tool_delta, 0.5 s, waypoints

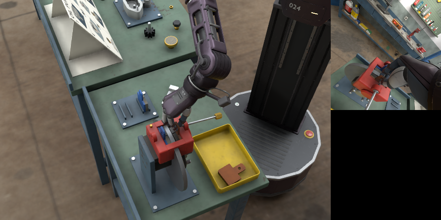R 28 912 613, 0 100 0, -92 0 -40, 2, tips 12 31 105, 20 46 106, 5 46 106, -8 34 55, -18 33 50. Base. Camera 1952, 0 81 59, 100 0 0

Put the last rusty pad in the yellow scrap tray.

R500500482500500500498t502518493i499493496m499491496r500500496l501500497 B500500500
